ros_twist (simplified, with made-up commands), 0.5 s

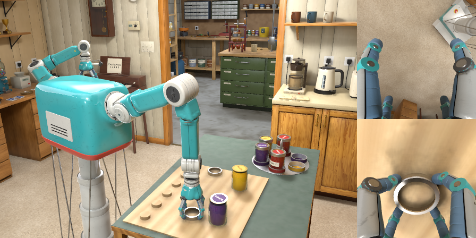R 56 -580 862, 0 0 -100, -18 -98 0, 68, tips 0 -40 123, 40 0 123, 0 41 123, -41 0 123. L 346 440 1198, 0 0 -100, 0 -100 0, 126, tips 0 73 123, 73 0 123, 0 -73 123, -73 0 123. Base. Camera -842 -1293 1645, 72 62 -33, 64 -76 -3

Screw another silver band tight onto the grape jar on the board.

right_twist: {linear: {x: -0.004, y: 0.000, z: 0.001}, angular: {x: 0.00, y: 0.00, z: 0.00}}
right_gripper: {position: 0.049}
right_thumb: {thumb_x: 0.000, thumb_y: 0.062, thumb_z: -0.021}
right_index: {index_x: -0.076, index_y: 0.000, index_z: -0.038}
right_middle: {middle_x: 0.000, middle_y: -0.083, middle_z: -0.038}
right_ring: {ring_x: 0.075, ring_y: 0.000, ring_z: -0.038}
left_twist: {linear: {x: 0.000, y: 0.000, z: 0.000}, angular: {x: 0.00, y: 0.00, z: 0.00}}
left_gripper: {position: 0.126}
left_thumb: {thumb_x: 0.000, thumb_y: 0.000, thumb_z: 0.000}
left_index: {index_x: 0.000, index_y: 0.000, index_z: 0.000}
left_middle: {middle_x: 0.000, middle_y: 0.000, middle_z: 0.000}
left_ring: {ring_x: 0.000, ring_y: 0.000, ring_z: 0.000}
cmd_vel: {linear: {x: 0.000, y: 0.000}, angular: {z: 0.000}}
